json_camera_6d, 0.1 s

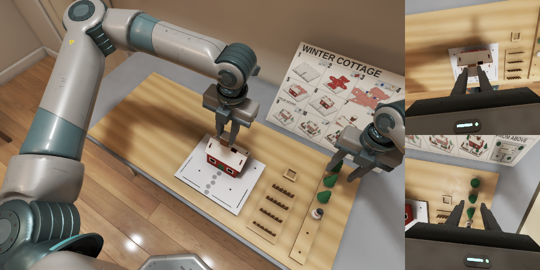R 400 107 685, 2 54 84, 83 45 -32, 50. L 69 6 684, 2 55 84, 85 43 -30, 28. Base. Camera 759, -2 -54 -84
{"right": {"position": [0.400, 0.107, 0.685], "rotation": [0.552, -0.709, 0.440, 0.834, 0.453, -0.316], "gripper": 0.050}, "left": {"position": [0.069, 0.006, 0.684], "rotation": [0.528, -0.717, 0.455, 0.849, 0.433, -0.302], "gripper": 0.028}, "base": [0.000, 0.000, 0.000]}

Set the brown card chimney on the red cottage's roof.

{"right": {"position": [0.400, 0.108, 0.685], "rotation": [0.552, -0.709, 0.440, 0.834, 0.453, -0.316], "gripper": 0.050}, "left": {"position": [0.098, 0.021, 0.688], "rotation": [0.550, -0.711, 0.438, 0.835, 0.450, -0.318], "gripper": 0.023}, "base": [0.000, 0.000, 0.000]}
